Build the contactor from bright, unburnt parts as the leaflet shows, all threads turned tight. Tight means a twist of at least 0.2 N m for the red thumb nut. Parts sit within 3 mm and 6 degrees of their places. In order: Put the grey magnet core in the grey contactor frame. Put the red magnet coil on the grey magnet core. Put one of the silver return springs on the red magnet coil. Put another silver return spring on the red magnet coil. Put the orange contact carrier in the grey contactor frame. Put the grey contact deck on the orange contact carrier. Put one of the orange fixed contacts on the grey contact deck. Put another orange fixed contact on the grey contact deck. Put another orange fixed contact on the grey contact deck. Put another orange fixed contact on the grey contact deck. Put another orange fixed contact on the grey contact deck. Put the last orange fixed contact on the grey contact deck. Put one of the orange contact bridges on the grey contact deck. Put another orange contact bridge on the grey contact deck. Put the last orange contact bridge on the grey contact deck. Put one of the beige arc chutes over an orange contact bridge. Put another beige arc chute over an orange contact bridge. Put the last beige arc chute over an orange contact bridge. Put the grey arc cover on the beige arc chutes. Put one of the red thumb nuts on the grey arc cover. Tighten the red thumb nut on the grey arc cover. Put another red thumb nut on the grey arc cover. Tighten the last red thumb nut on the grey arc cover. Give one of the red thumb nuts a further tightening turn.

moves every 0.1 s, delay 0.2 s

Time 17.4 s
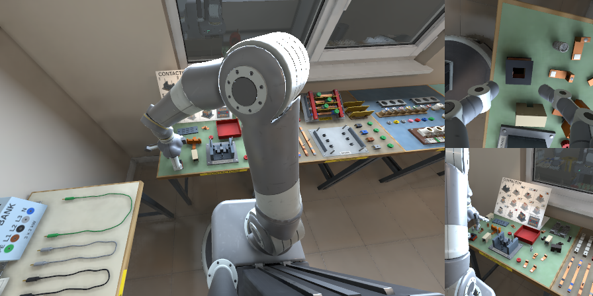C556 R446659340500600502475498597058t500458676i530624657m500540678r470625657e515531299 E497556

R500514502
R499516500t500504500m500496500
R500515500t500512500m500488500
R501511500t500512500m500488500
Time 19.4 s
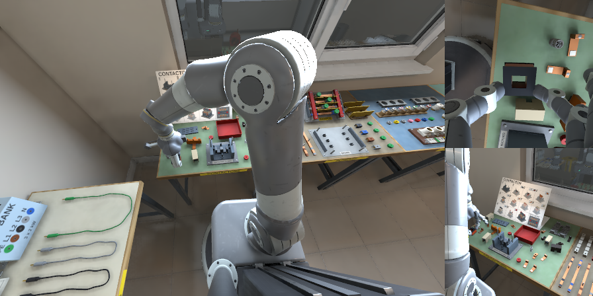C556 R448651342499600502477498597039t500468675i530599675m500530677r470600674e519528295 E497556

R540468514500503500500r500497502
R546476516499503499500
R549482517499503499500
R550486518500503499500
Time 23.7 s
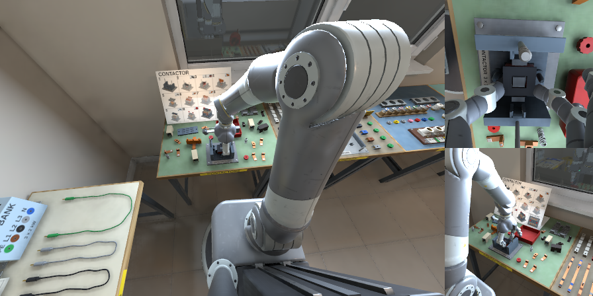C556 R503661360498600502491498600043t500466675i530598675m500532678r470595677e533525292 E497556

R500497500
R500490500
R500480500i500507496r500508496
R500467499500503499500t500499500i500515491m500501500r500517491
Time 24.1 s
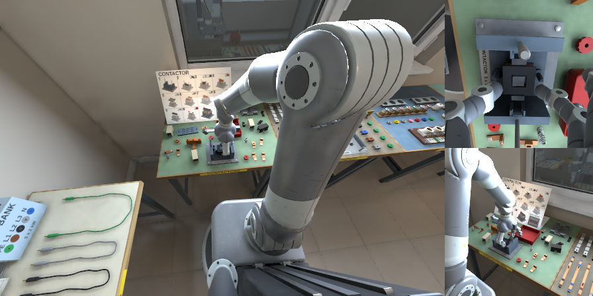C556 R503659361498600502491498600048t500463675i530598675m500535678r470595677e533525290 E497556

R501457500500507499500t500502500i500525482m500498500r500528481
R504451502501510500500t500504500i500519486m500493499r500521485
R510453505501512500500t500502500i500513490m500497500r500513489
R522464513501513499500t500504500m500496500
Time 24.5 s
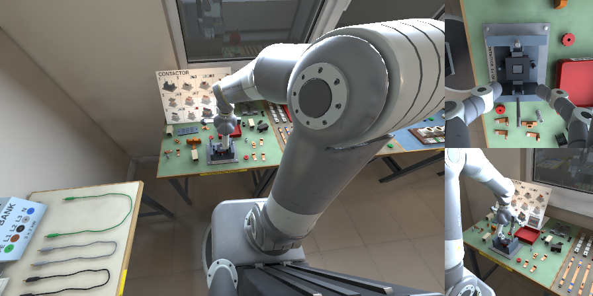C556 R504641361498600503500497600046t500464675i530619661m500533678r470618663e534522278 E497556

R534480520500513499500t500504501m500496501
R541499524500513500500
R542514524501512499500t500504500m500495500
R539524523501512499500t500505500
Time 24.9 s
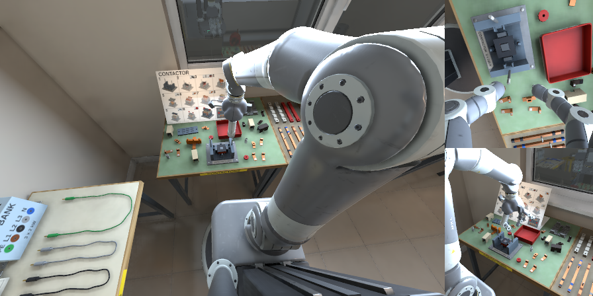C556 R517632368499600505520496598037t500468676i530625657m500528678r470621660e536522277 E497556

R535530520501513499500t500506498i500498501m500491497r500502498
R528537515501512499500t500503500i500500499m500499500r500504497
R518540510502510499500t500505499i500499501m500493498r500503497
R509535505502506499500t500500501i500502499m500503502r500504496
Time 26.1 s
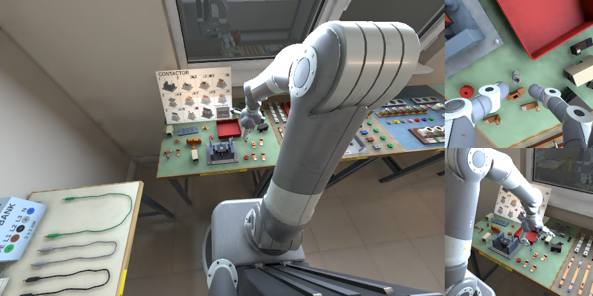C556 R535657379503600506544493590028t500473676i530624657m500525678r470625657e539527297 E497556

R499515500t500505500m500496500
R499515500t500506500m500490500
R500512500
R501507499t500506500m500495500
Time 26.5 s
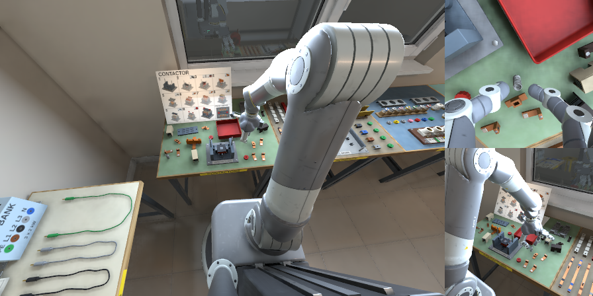C556 R535663378503600506544493590022t500476676i530624657m500521678r470625657e539528301 E497556

Rt500506500m500497500
Rt500503499m500497499r500499501
Rt500504498i500498502m500491497r500495504
Rt500506497i500493506m500487495r500493506
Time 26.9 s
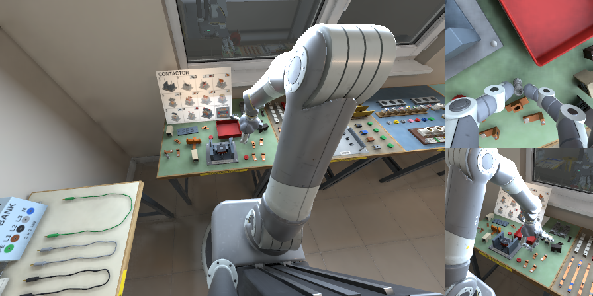C556 R535665378503600506544493590012t500481676i530624657m500517678r470625657e539529302 E497556

Ri500490508r500492506
R500499500t500507497i500491507m500488495r500492506
R500494500i500492506r500492506
R500487500500499500500i500492505r500492505
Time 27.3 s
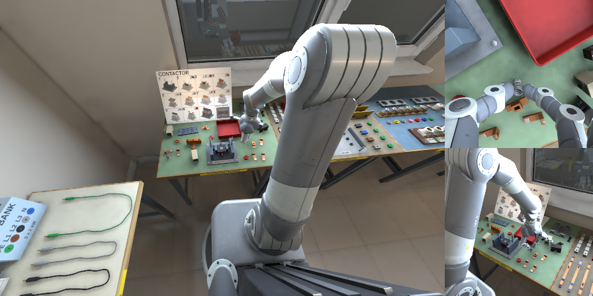C556 R535665378503600506544493590010t500481676i530615665m500514678r470616663e539529301 E497556

R500476500500498500500i500492505r500492505
R499465500500496500500i500492505r500492505
R496457497500493500500i500492505r500492505
R491454493500491501500i500493504r500492504
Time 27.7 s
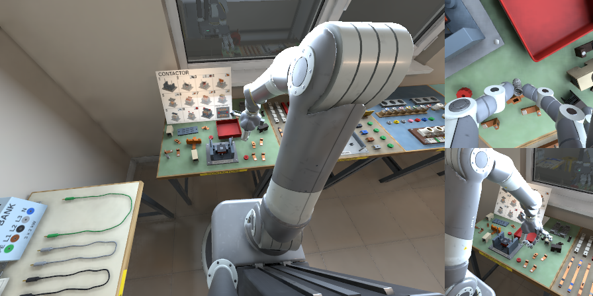C556 R535655378503600507541493591010t500481675i530606671m500514678r470607670e538526295 E497556

R484457487500490501500r500491504
R477462482500490501500
R471469477500490501500i500498501r500495503
R467476474499490501500
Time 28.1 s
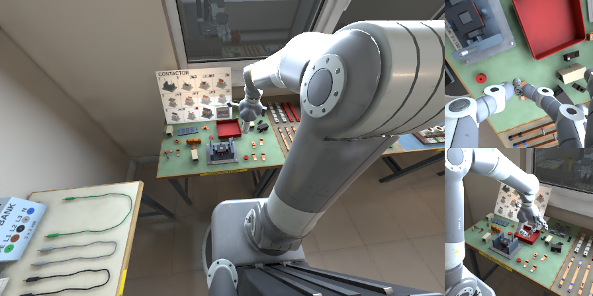C556 R528636373500600508527492596010t500481675i530600675m500514678r470597675e537522279 E497556

R465482472499490501500
R463487471499490501500
R463498470499490501500
R465510473500490501500
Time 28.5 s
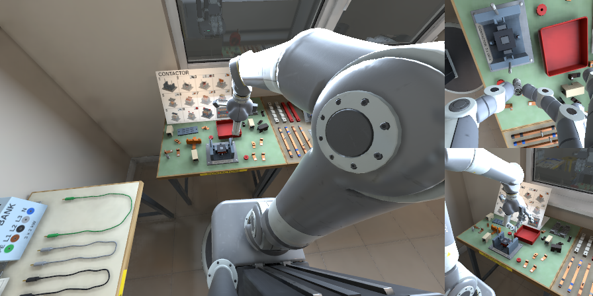C556 R512627361498600508512492599010t500481675i530599675m500514678r470594677e535521266 E497556

R475527480500490501500
R486540488499490502500
R494546495499491502500
R499544499500493501500
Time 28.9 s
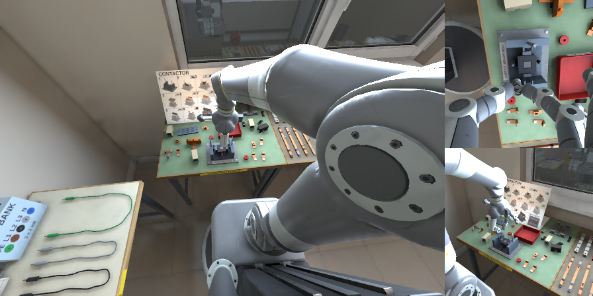C556 R501638352496600507496493600010t500481675i530599675m500514678r470594677e534521266 E497556

R500534500500496501500
R500524500
R500512500
R500503500
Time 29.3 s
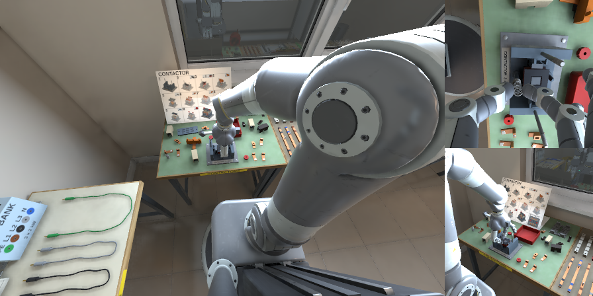C556 R500653351494600506489493599010t500481675i530598675m500514678r470594677e533522276 E497556

hold
hold
hold
R501500500
R501502500500500501500
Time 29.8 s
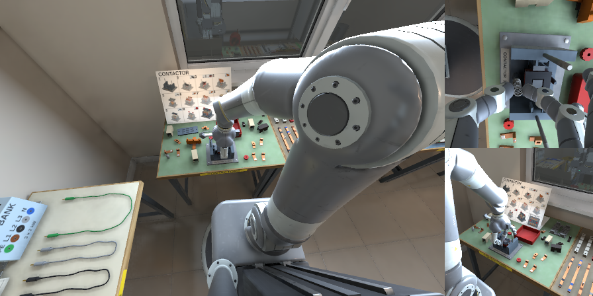C556 R500654351494600506490493599010t500481675i530598675m500514678r470594677e533522276 E497556

R501504500
R500505500
R500505500
R500505500
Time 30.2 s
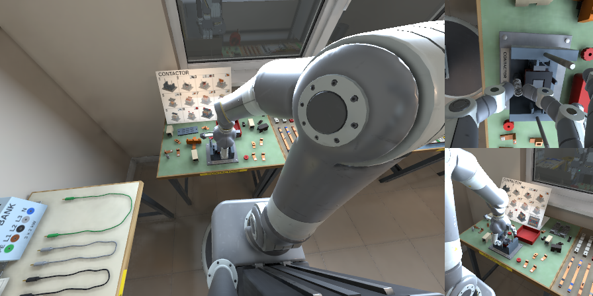C556 R500656351493600506490493599010t500481675i530598675m500514678r470594677e533522277 E497556

R500505500
R500505500
hold
hold
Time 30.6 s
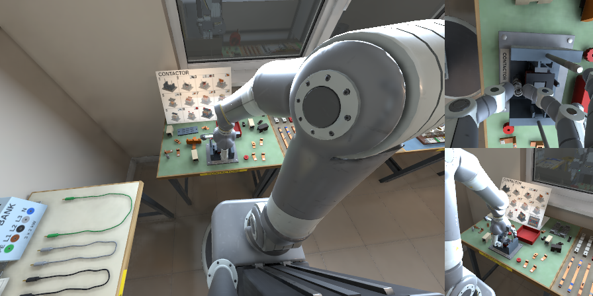C556 R501658351493600506490493599010t500481675i530598675m500514677r470594677e533522279 E497556

hold
Rt500505498i500499500m500491497
R500499500t500502499m500497499
Rt500499500i500501500m500501500
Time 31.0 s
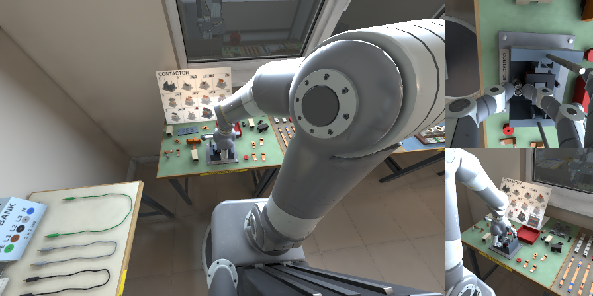C556 R501658351493600507490493599010t500481675i530598675m500514677r470594677e533522279 E497556

R500498500t500498500i500501500m500502500
R500490500t500497500m500503500
R500478500500501500500
R499465500500507500500i500501499m500502500r500502499
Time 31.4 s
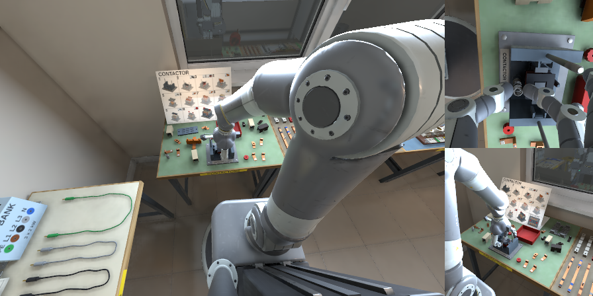C556 R501656351493600506490493599015t500479676i530599675m500517678r470594677e533522277 E497556

R496456500500515499500t500497500i500513492m500505500r500516492
R485455500500521499500t500496500i500520487m500506500r500517491
R472460500499526499500i500520487r500516490
R461475501499527498500i500514490m500503500r500513490
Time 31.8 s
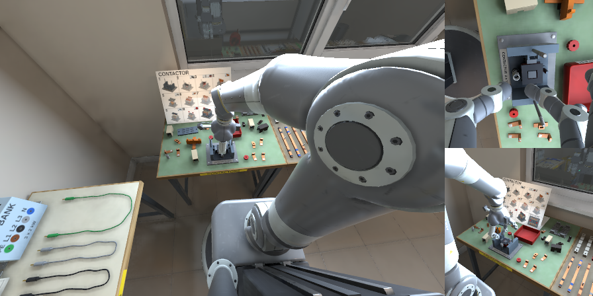C556 R497638351495600508510492599022t500476676i530609669m500521678r470606671e534521266 E497556

R452491501499526499500i500508493m500502500r500513490
R449503500499526499500i500504496r500511492
R449508500499526499500i500504497r500507495
R449510500500526500500i500503497
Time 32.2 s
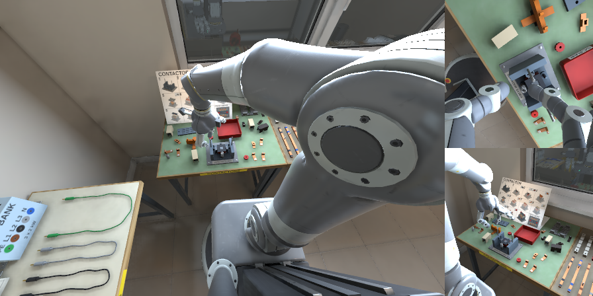C556 R478632351501600508549493587027t500474676i530620661m500524678r470622659e531522274 E497556

R448511500500526500500i500505496e482511541
R447511500500527500500i500502498
R448511501500527500500
R449513500499527500500r500502498
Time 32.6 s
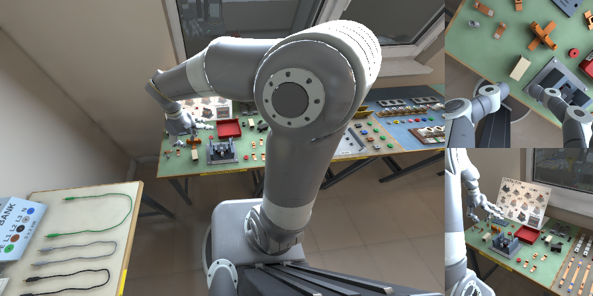C556 R455637352505600506580492560028t500474676i530624657m500525678r470623658e522527292 E497556

R450517500499527501500
R457525501500526501500
R467532500500524500500
R480532500500516501500
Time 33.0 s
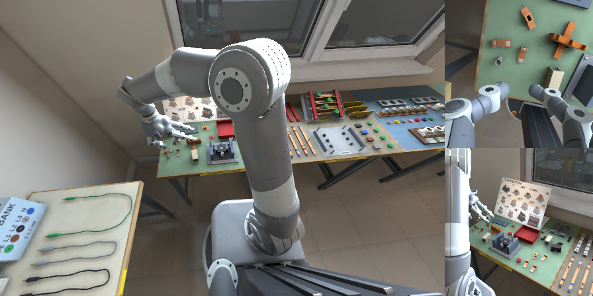C556 R433645352508600502597492522028t500474676i530625657m500525678r470623659e507536306 E497556

R493526501500507501500
R500514500
R501505500
hold
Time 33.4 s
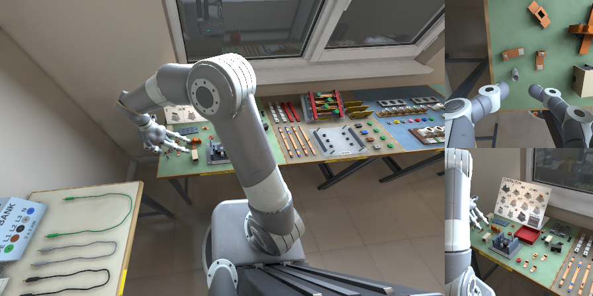C556 R428656352508600500599492507028t500474676i530625657m500525678r470623659e500542310 E497556

hold
hold
hold
R499504500500501500500
R499508501
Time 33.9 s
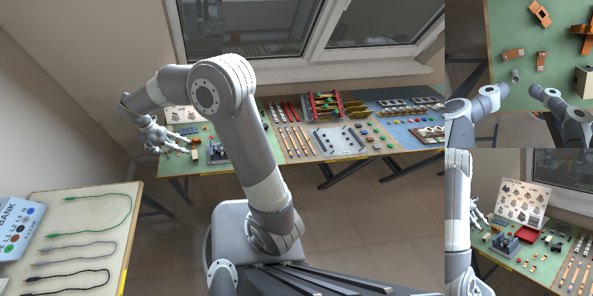C556 R428656352507600500599493507028t500474676i530625657m500525678r470623659e500542310 E497556

R499513501
R499515501500500501500t500504500m500496500r500502498
R499515500t500507500m500493500
R500512500t500503499i500498502m500496499r500501499
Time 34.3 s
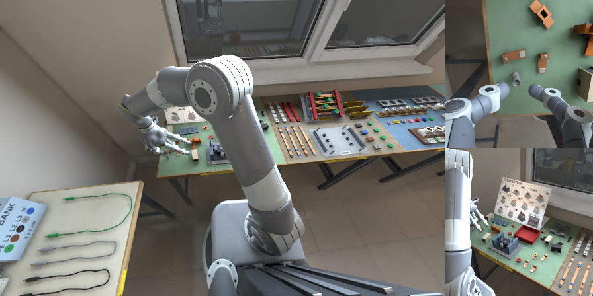C556 R427661352507600500600493507028t500474676i530625657m500525678r470623659e499544312 E497556

Rt500502500i500501500m500498500r500503497
R500501500t500504500m500496500r500503497
Rm500497501
Rm500496500
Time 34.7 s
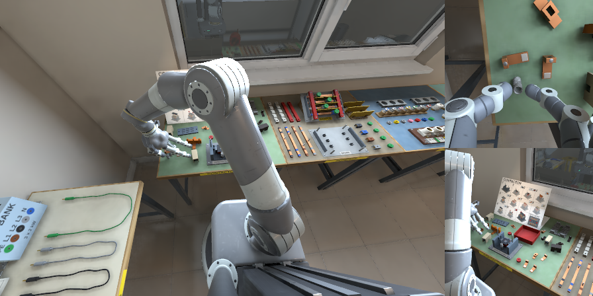C556 R427665352507600500600493506018t500478675i530625657m500520677r470622660e498545313 E497556

Rt500501500m500499500
Rt500502499i500499501m500494498r500502498
R500499500t500505498i500495504m500490496r500498502
R500494500t500506497i500491508m500489495r500494505
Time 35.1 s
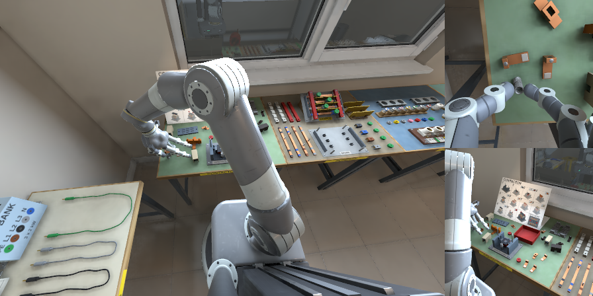C556 R427665352507600500600493506013t500481676i530624657m500517678r470621660e498545313 E497556

R501487500500501500500t500508497i500492507m500489496r500492506
R503476501500505500500i500492506r500492506e509492495
R507466502500510500500t500507498i500492506m500490497r500493505
R516461504500517500500i500494504r500493504
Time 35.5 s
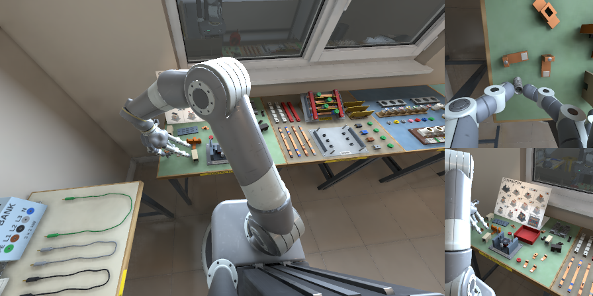C556 R427661352507600500600493505010t500482675i530617664m500515677r470614666e500543311 E497556

R526462506500522499500
R536470509500523499500r500495503
R543478511500524500500i500502499r500493504
R546485511499524500500
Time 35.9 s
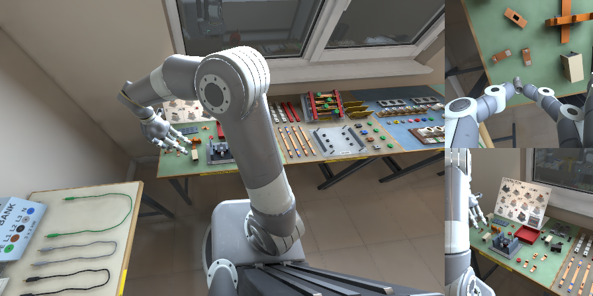C556 R436644354507600499597493477010t500482675i530605672m500515678r470606671e508535304 E497556

R547489511499523499500
R547491512500523499500
R548490512500524500500r500498501
R548490511500524500500
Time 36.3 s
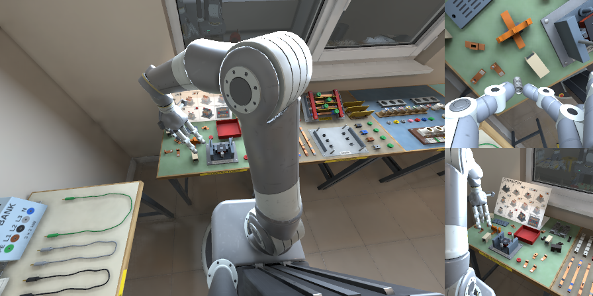C556 R457638359505600496582493444010t500482675i530606671m500515678r470600674e518529296 E497556

R548491511500523499500
R548493511499523499500
R548497512499524499500
R544510511500524499500
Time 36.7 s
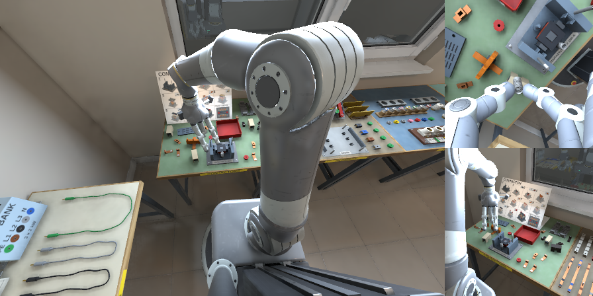C556 R478634364503600495556494418010t500482675i530607671m500515678r470599675e526526290 E497556

R537521509500522499500
R523521506500515499500
R509517502500509500500
R503515500500507500500
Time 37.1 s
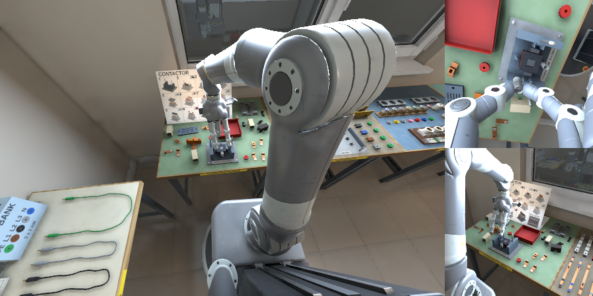C556 R496639368502600493525493403010t500482675i530607671m500515678r470599675e528526291 E497556

R503515501500506500500e493502504
R503515501500505500500e487503502
R502515500500505500500e485503502
R501518500e486503504
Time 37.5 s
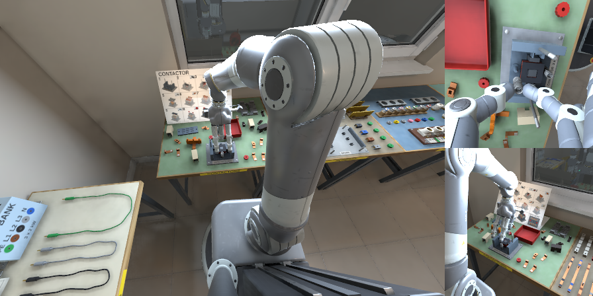C556 R498646369501600493514493401010t500482675i530607671m500515678r470599675e525527294 E497556

R501517500501501500500e489503505
R501510500
R500502500
hold
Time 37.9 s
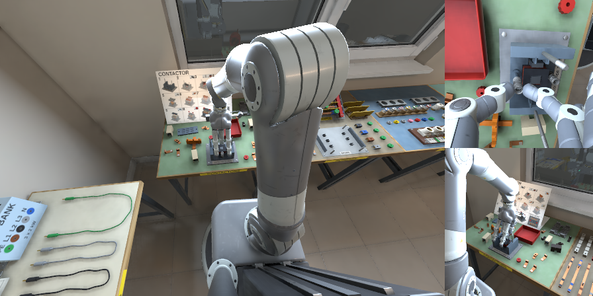C556 R499654369501600493510493401010t500482675i530607671m500515678r470599675e521528295 E497556

hold
R500500500500500499500
R500500500
R499502500500500499500
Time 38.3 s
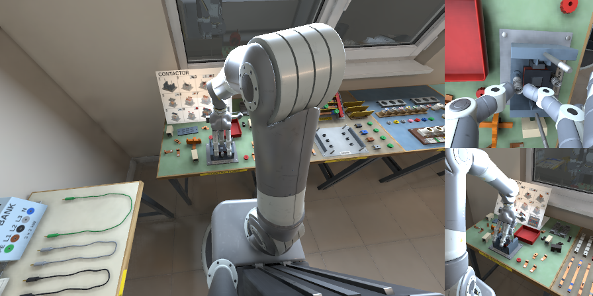C556 R499654369501600494510494401010t500482675i530607671m500515678r470599675e520528295 E497556

R499504500
R499505500
R500505499
R500505499
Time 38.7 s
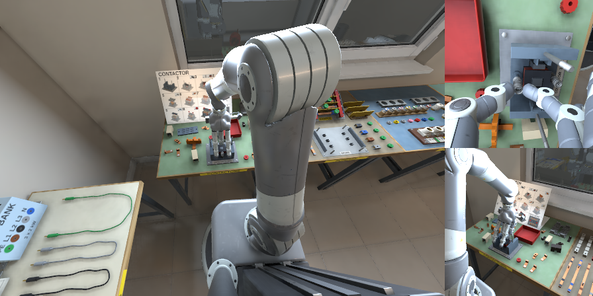C556 R498655369502600493510493401010t500482675i530607671m500515678r470599675e520528296 E497556

R500505500
R500505500
hold
hold
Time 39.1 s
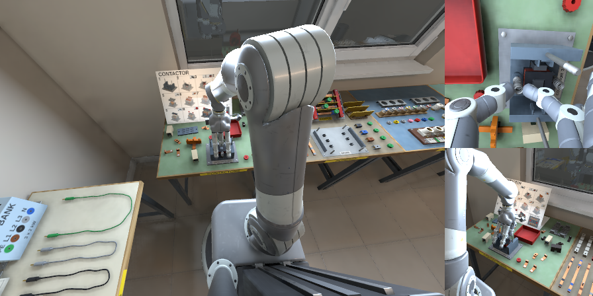C556 R498657369502600493510493401010t500482675i530607671m500515678r470599675e519529297 E497556

Rt500506498m500491496r500499500
R501499500t500503499i500501500m500496498
Rt500499500m500501500r500501500
R500497500t500498500m500502500r500501500
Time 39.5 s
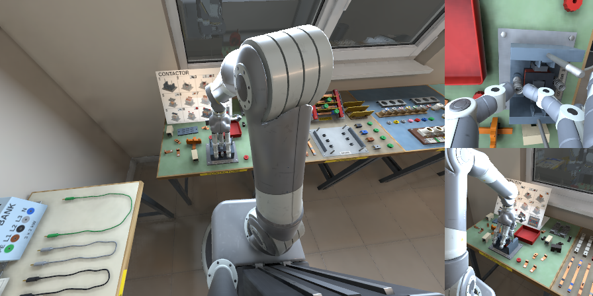C556 R498657369502600493510493401011t500482675i530607671m500516678r470597675e519529297 E497556

R500489500t500497500m500502500
R499480500500498500500t500497500i500498501m500502500
R498474500500489500500i500500501
R495472501500478500500t500496500i500508495m500504500r500511493
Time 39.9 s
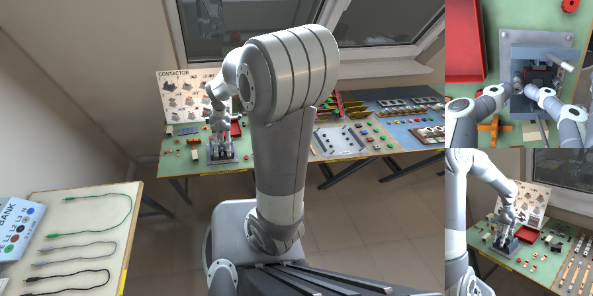C556 R498653369502600494512493401016t500479675i530607671m500518678r470599675e520528295 E497556

R490475502499466500500i500513490m500504500r500515491
R485481503499457500500i500512491r500516490
R481488504500453500500i500508494r500514490
R478493505500452500500i500506495r500509492
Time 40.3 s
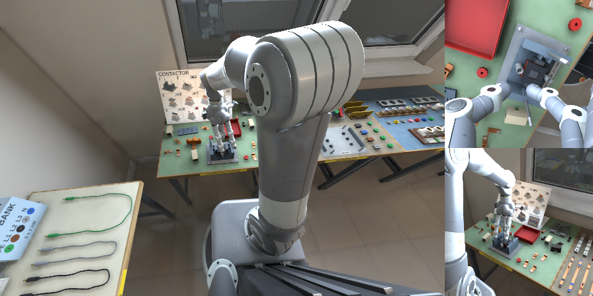C556 R494642369505600495557493418023t500476676i530614666m500522678r470613667e522526291 E497556

R476498505500453500500i500505496
R476501505500453500500i500506495r500505496
R476503504500452501500r500503497
R477505504500453501500i500503497
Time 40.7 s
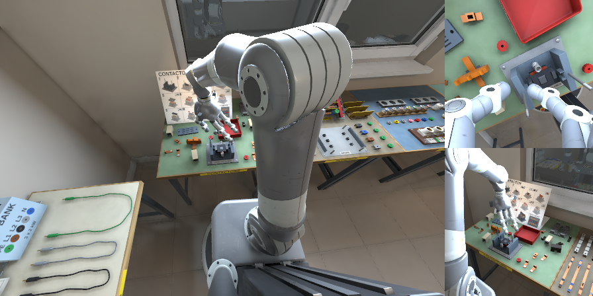C556 R484640372507600499597493478024t500475676i530622660m500523678r470617663e520527293 E497556

R478507505500453500500r500505496
R478507505500453500500i500502498r500505496
R478508504500453501500i500504497
R479510504500453501500r500505496
